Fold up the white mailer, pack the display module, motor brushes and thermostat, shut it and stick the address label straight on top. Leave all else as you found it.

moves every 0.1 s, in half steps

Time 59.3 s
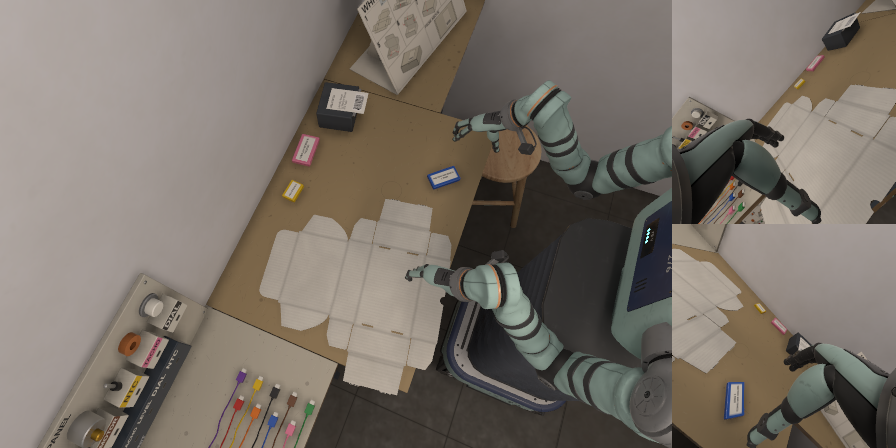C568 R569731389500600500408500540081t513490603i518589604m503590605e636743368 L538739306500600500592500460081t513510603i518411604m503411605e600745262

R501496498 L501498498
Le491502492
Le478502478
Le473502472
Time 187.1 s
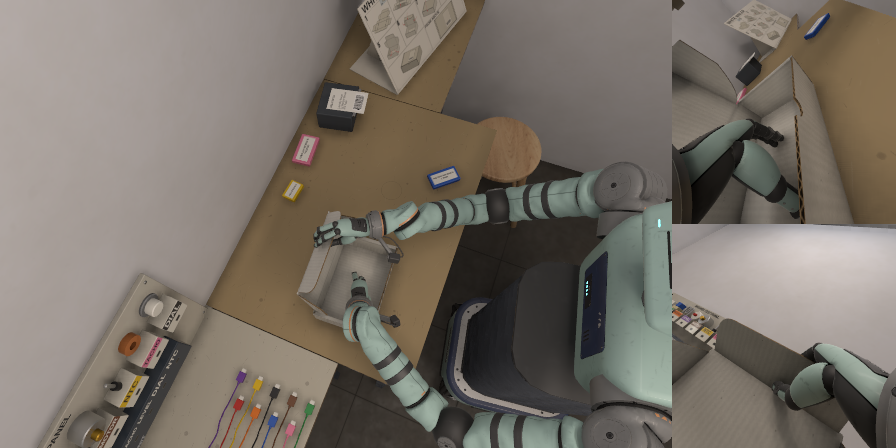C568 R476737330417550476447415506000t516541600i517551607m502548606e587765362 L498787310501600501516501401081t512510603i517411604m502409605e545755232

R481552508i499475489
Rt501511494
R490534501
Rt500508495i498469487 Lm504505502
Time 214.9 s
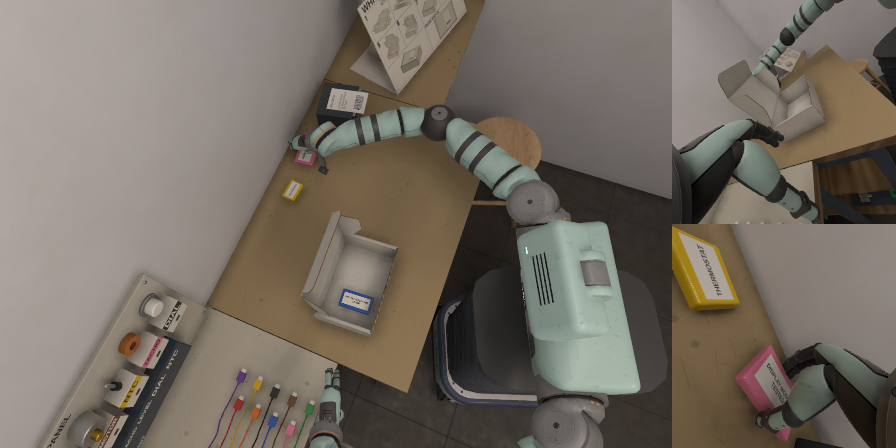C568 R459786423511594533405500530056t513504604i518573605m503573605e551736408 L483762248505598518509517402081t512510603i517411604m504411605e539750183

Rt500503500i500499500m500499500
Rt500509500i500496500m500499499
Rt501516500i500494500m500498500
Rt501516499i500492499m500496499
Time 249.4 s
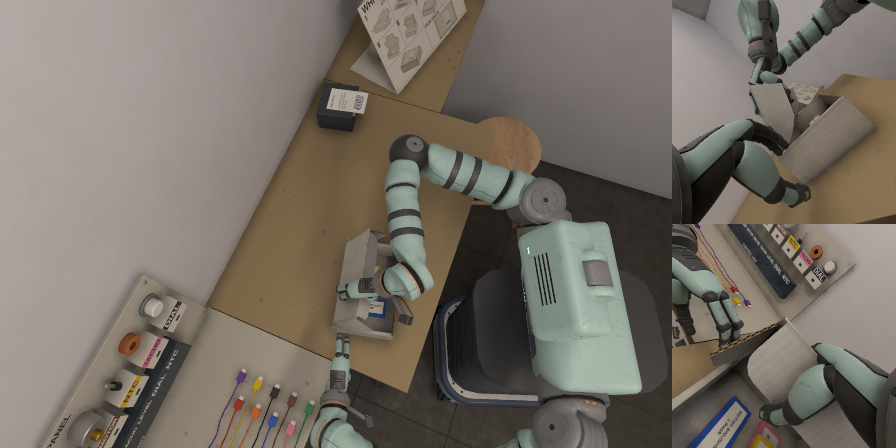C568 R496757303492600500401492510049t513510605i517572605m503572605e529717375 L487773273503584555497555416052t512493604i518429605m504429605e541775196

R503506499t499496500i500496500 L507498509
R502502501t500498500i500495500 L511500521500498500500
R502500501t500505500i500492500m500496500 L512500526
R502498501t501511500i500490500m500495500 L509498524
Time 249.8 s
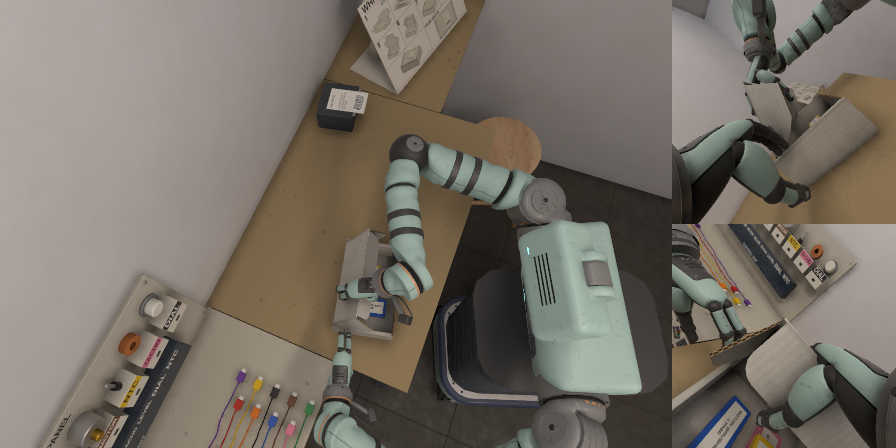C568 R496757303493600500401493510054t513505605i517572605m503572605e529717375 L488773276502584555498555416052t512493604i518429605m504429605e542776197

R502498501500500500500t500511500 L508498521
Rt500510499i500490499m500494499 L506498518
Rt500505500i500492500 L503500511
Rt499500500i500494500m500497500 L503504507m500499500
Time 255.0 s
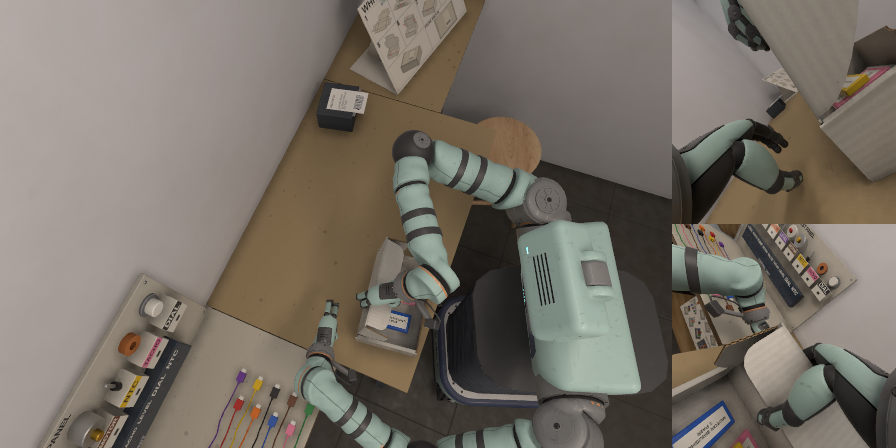C568 R508749297496600500400496502049t513508605i517570606m503568605e530707371 L481781294509591540496541409039t513476604i518426605m504424605e530769214

Rt500507499 Lt500498500
Rt500502500i500494500m500499500 L503496499
Rt500500501i500496500
Ri500497500 Lt499499500
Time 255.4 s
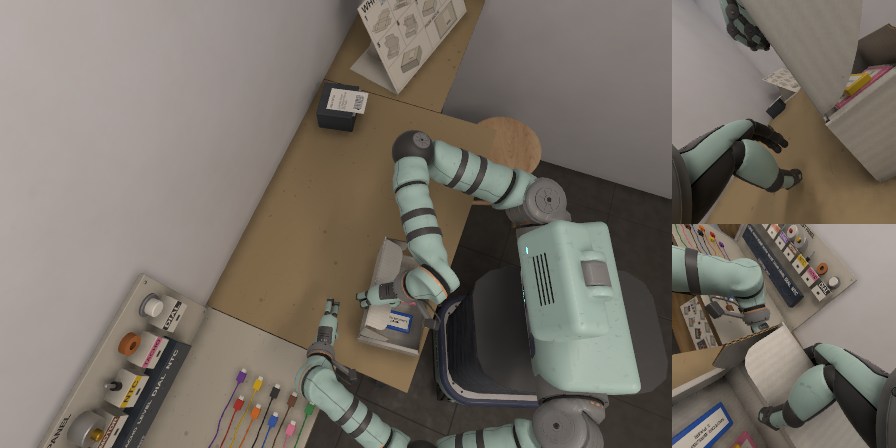C568 R508749297496600500400496502048t512508604i518569605m503567605e530707371 L481781294510591540496541409037t513474604i518426605m504424605e530769214

Rt500500501i500498500m501500500 Lt499499500
R504496500t500501500 Lt500501500
Rt500503500 Lt500499499i500504500m500502500
Rt501508500i499495500m500499500 Lt500501500i500502500
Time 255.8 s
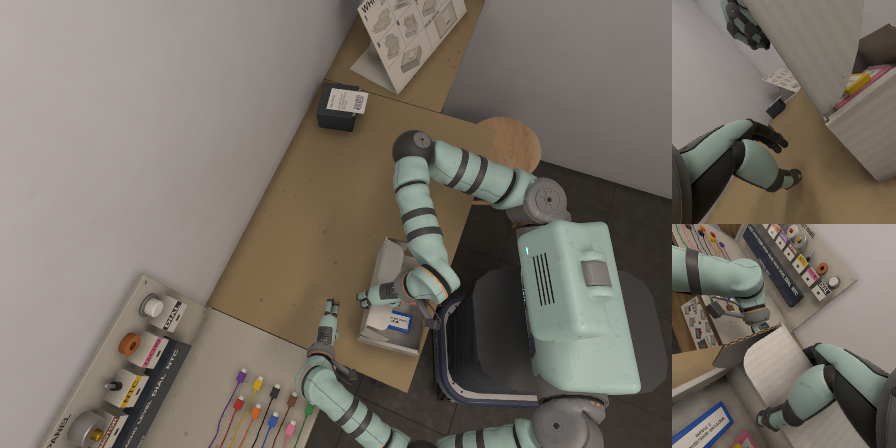C568 R509749297496600500400496502050t512506605i518570605m504568605e530707371 L481781294510591540496541409036t513474604i518426605m504424605e530770214

Rt501513499i499492499m500497499 Lt500499500i500505500m500505500
Rt501511499 Li500505500m500505500
Rt500508500m500497500 Li500505500m500505500
Rt500503500i500495500m500499500 Lt500498500i500505500m500505500
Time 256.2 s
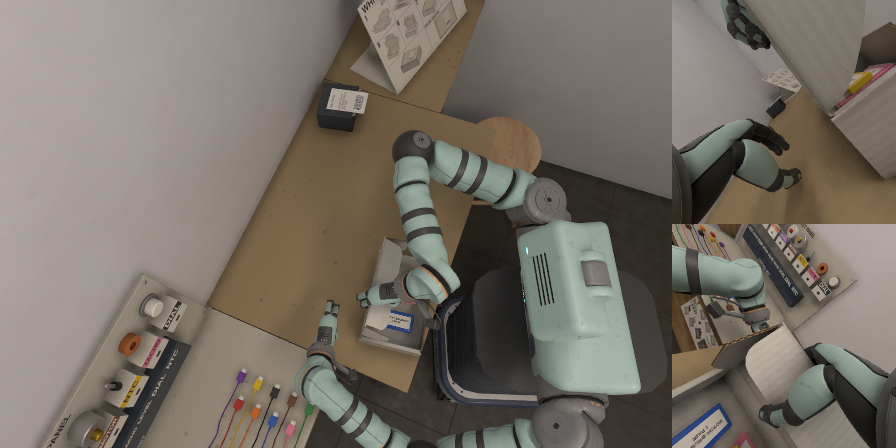C568 R509749297496600500400496502044t513510605i517569605m504566604e530707371 L481781294510591540496541409030t513473604i518432605m504429605e530770214

Rt500501500i500496500 Li500505500m500505500
Rt501500500i500497500 Lt500498500i500505500m500505500
Rt500499500i500498500m499500500 Lt500498500i500505500m499505500
Lt500498500i500505500m499505500
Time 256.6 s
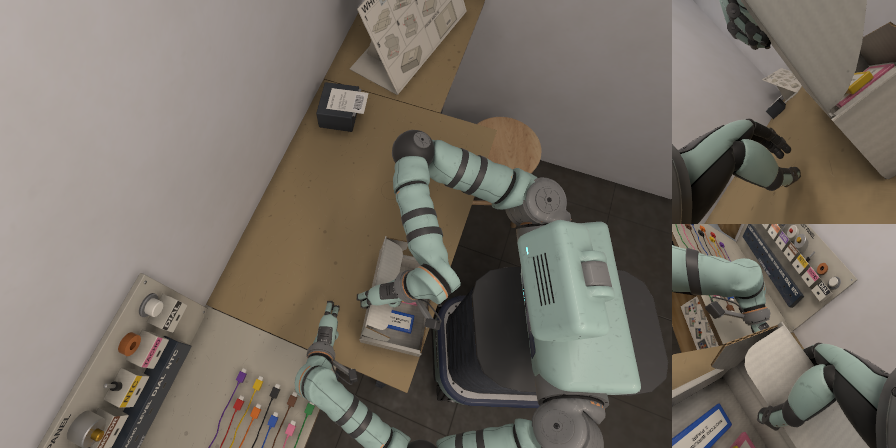C568 R509749297496600500400496502047t513508605i518569605m504567605e530707371 L481781294510591540496541409023t513471604i518437605m504434605e530769214

Lt500498500i500505500m500505500
Rt500501500m500501500 Lt500497500i500505500m500505500
Ri500498500 Li500505500m500505500
Rt500501500 Lt500497500i500505500m500505500
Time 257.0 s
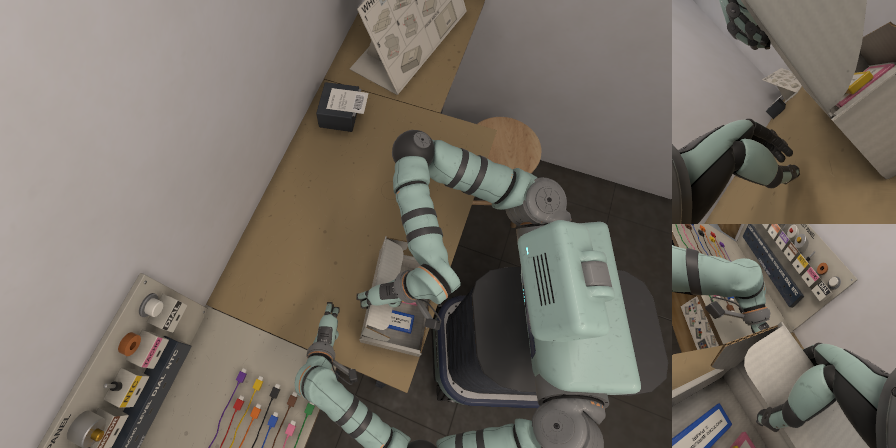C568 R509749297496600500400496502049t513506605i518569605m503567605e530707371 L481781294510591540496541409013t513468604i518444605m503441605e530770214

Lt500497500i500505500m500505500
Rt500501500 Lt500497500i500505500m500505500
Lt500497500i500505500m500505500
Rt500501500i500499500 Lt500497500i500506500m500505500
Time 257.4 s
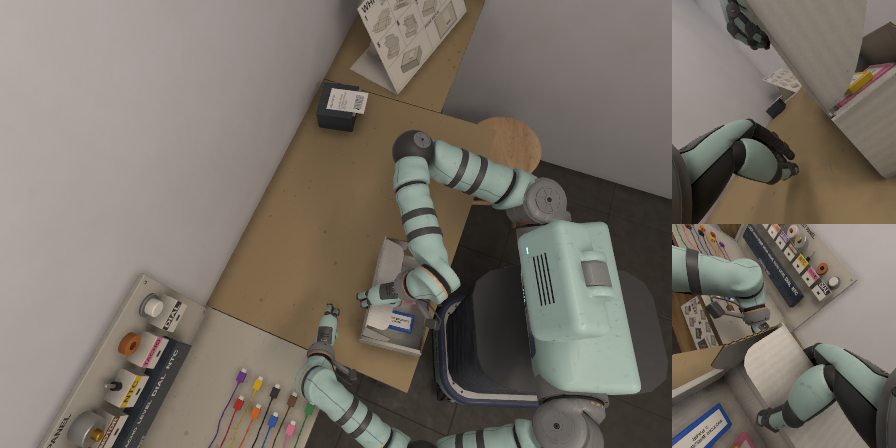C568 R509749297496600500400496502050t513506604i518569605m503567605e530707371 L481781294510591540496541409006t513466604i518449606m503446605e530770214

Lt499502500i500503500m500505500
R496498502t500501500 L490496494t499504500i500502500m500504500
R489498507 L473496486500498500500m500503500
R477498514 L464494483
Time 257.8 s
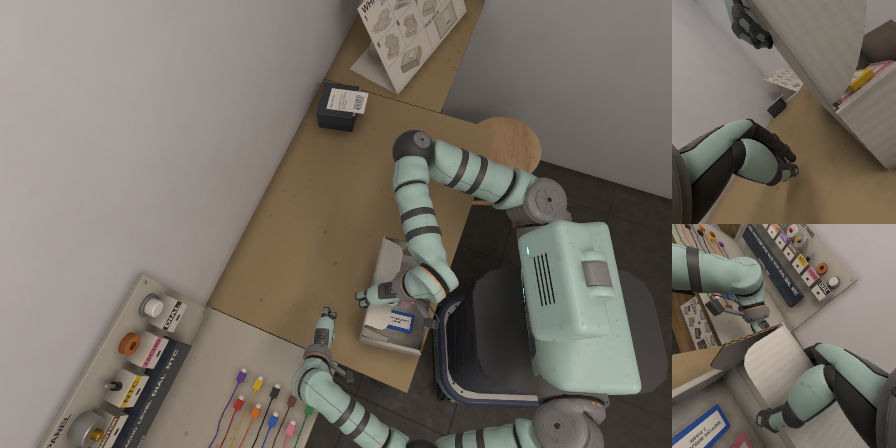C568 R507749297497600500400497502051t513505604i518569605m503567605e530708372 L478781293509591541497541409002t512467604i518453606m503452605e529768215

R467498520 L464494483500496500500t500501500
R459498525 L464494483
R454498526e498536520 L464494483499498502500
R454498526e497538517 L465494481499498502500
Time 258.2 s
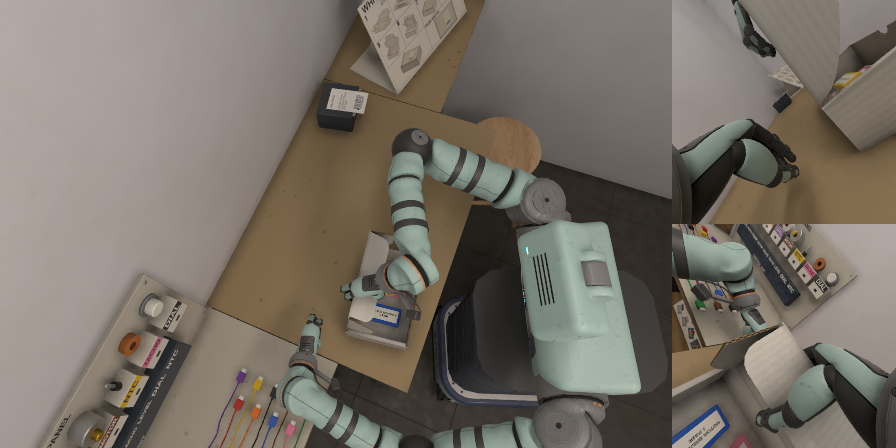C568 R498749302497600500400497502051t513505604i518569605m503567605e530713376 L469780289509591541498541409003t512468604i518453606m503453605e526764218

R454498526e498536515 L466494482
R457498525 L478494489500498500500
R461498523
R469498516 L503496499499498502500
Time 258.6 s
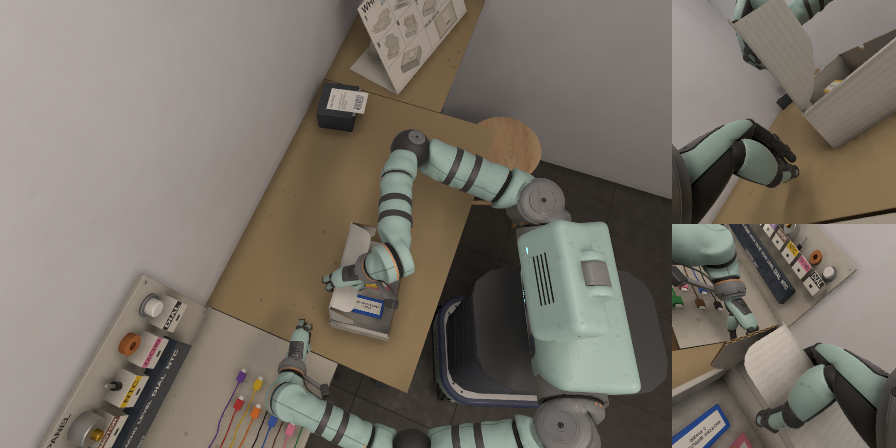C568 R488749307497600500400497502051t513505604i518569605m503568605e530718379 L464780286509591541499541409003t512468604i518453606m503453605e524760221

R479496511
R491496507
R499498502
hold
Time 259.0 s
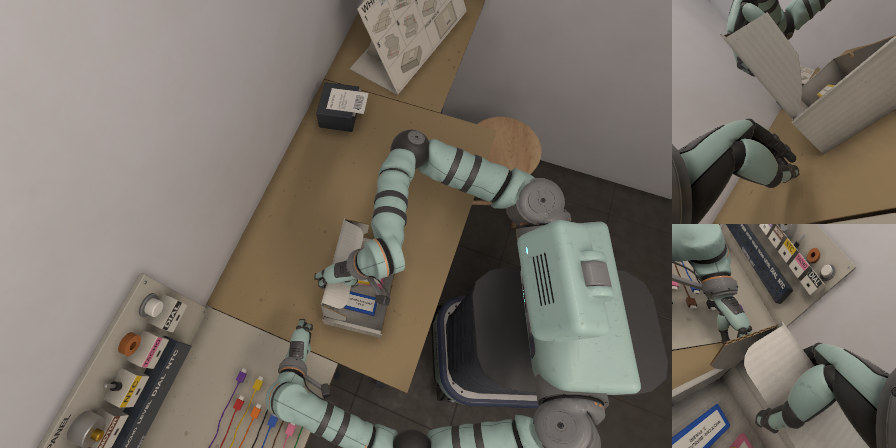C568 R485749309497600500400497502051t513505604i518569605m503568605e530719380 L464780286508591541500541409003t512468604i518453606m503453605e524760220

hold
R505496499
R507496500t500501500
R510496499t500499500i500501500
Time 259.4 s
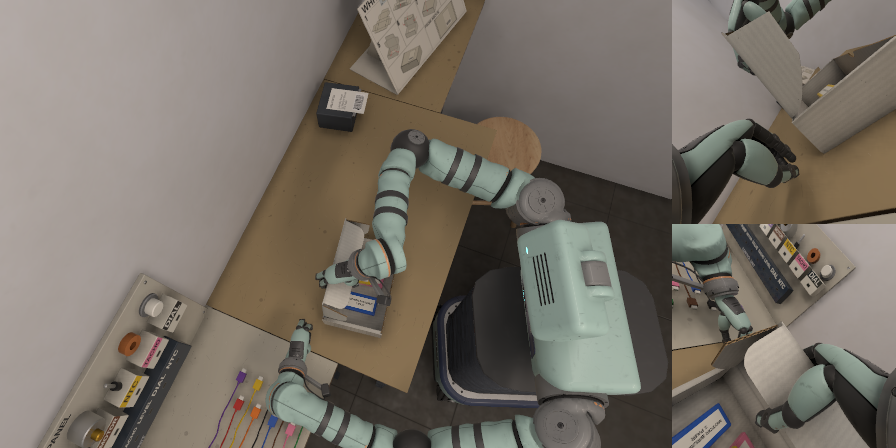C568 R486749309497600500400497502051t513505604i518570605m503568605e530719380 L464780286508591541500541409003t512468604i518453606m503453605e524760220

R510496499m500501500
R510496499t500498500i500502500m500502500
R510496499t500498500i500502500m500503500
R508498498t499496500i500505500m500506500
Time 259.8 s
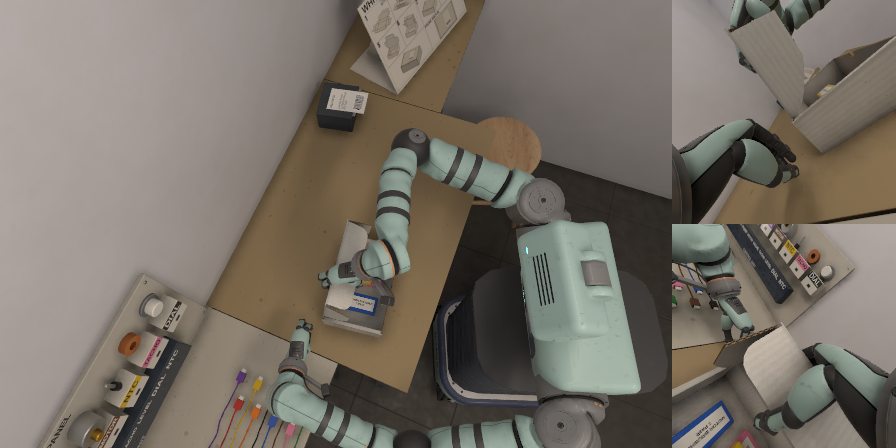C568 R487749308496600500400496502056t514502604i518573605m503570605e531718380 L464780286508591541500541409003t512468604i518453606m503453605e525760220

R508498498t499490500i500511500m500512500
R510496499t499487498i500515499m500517500
R510494499t499487497i500515498m500515501
R511488497t500491496i500510497m500510500
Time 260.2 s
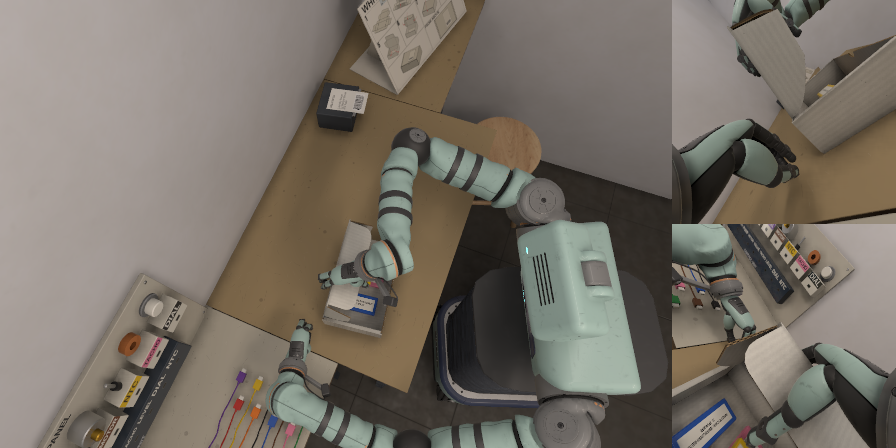C568 R489748308497600500400497502081t513487602i518590604m503587606e531718380 L464780286508591541500541409003t512468604i518453606m503453605e524760220

R511480497i500508496
R508466498i500504497
R505454499t500501501i500501500
R505440499t500504503i500498501
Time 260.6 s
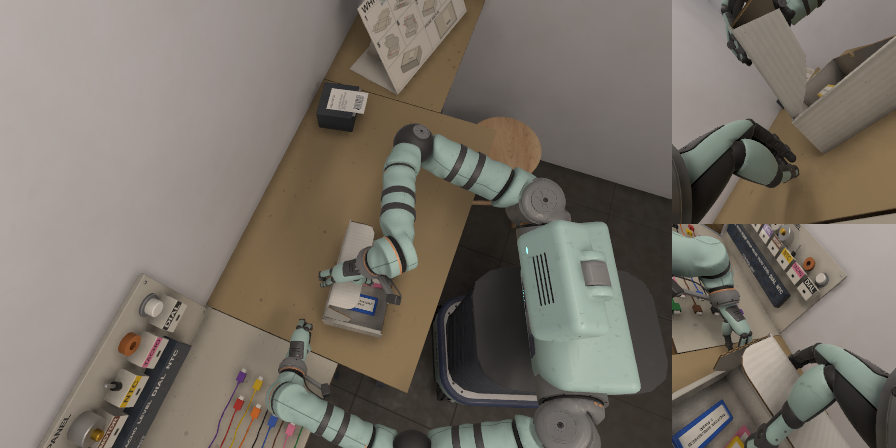C568 R490740308497600500400497502081t513484601i518592603m503590605e532713379 L464780286508591541500541409003t512468604i518453606m503453605e525760220

R503432499t500505503i500497501
R500434500
R499442502t500503501
R499464502
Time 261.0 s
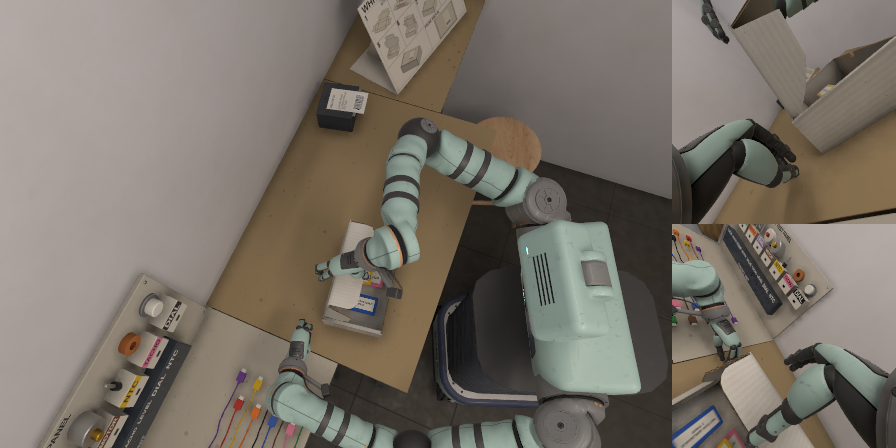C568 R490728308497600500400497502081t513489603i518589604m503590605e533705377 L464780286508591541500541409003t512468604i518453606m503453605e525760220

hold
hold
hold
hold
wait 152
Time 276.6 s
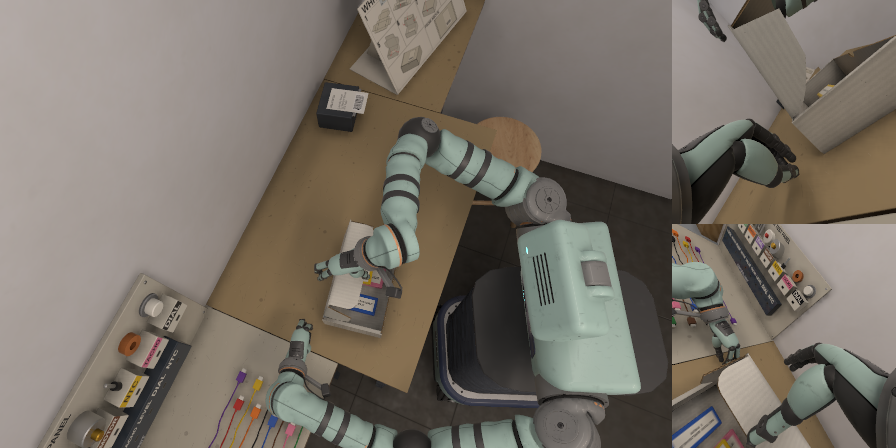C568 R489727308496600500400497502081t513489603i518589604m503590605e534704377 L464780286508591541500541409003t512468604i518453606m503453605e524760220

R501498498501500503500t500508501i500492501m501496500 L512500514
R497500498500498504500t500514501i500486501m501490500 L523502528
R495502497500498504500t500516501i500485501m500488500 L526502534500502500500
R495502497501498505500t500512500i500489500m500488500e490520494 L523502535
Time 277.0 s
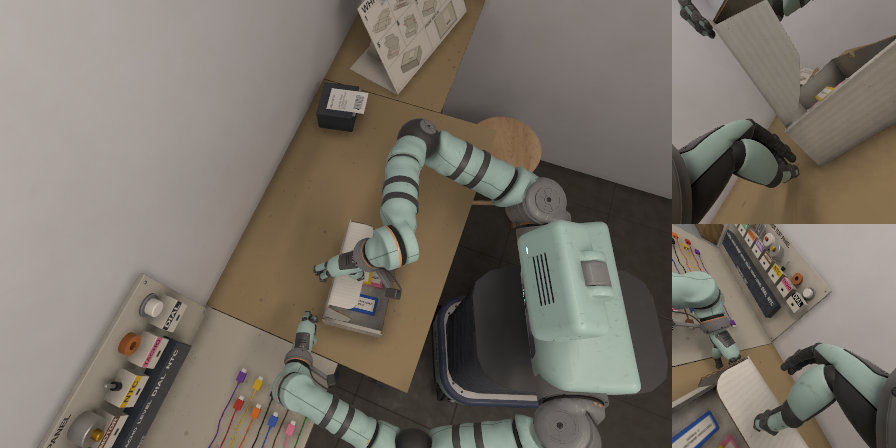C568 R488728307494600500400494501065t513501604i517577605m504582605e533705377 L467781291508591540499541409003t512468604i518453606m503453605e525763221

R495502497500498507500t500505500m500489500 L521500531
R496502495500500507500t500503500m500495500 L518498525
R498502496500500507500t500502500m500499500 L513494517
R498502496500498504500t500506500i500497500m500501500 L510496511
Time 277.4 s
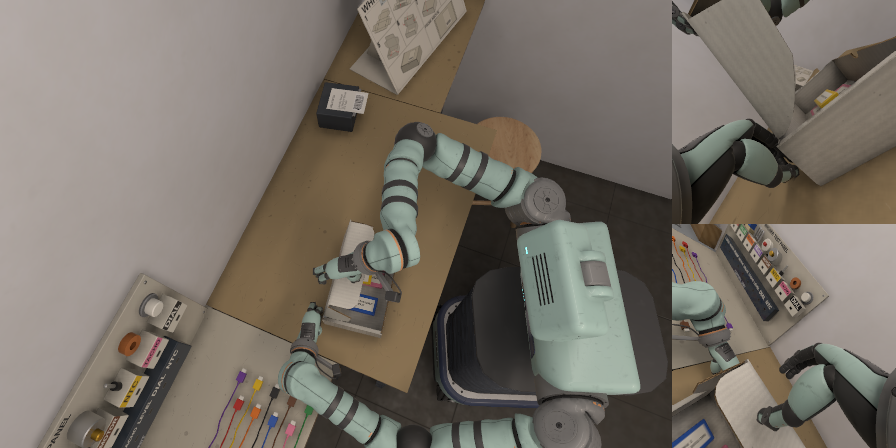C568 R487729306489599500401489501052t513507604i517571605m504573605e532708377 L470781297508591541499541409003t512468604i518453606m503453605e526765222

R495504497500498504500t500501500i500499500m500498500 L509496508
R495508497500498504500m500497500 L508496507
R498512499i500501500 L508498507
R503514499501500503500 L509498508
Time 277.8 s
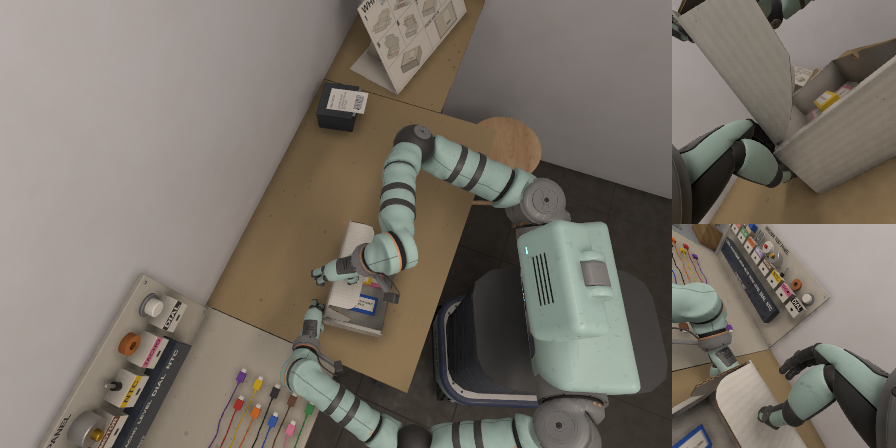C568 R485732306487599500401487499049t513509604i517570605m504571605e531710377 L472781299508591541499541409003t512468604i518453606m503453605e526765223

R508516498 L510496506
R514518497500500500500 L510496503
R522522495499500497500
R530524493500500496500 Lt501500500
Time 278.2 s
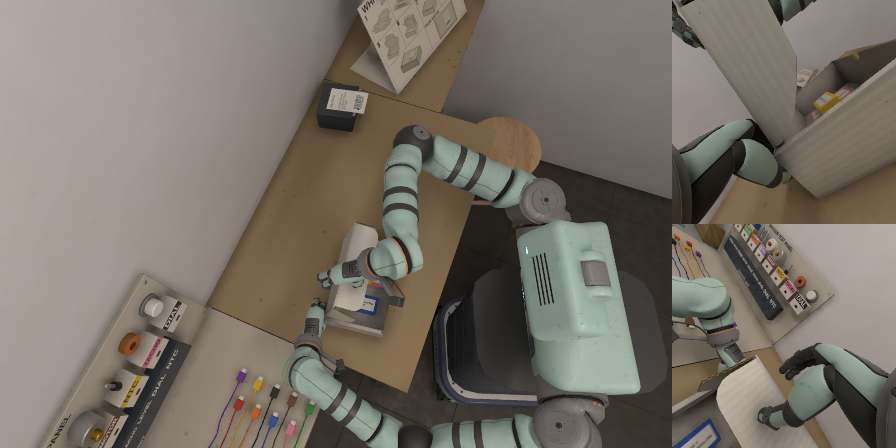C568 R489737305487599500401487499050t513508604i517570605m504571605e531712377 L473781299508591541499541409003t512469604i518453606m503453605e526766222

R533524492500500493500
R531522491500500493500
R526522492500500493500 Lt502500500
R523520493500500493500t500499500
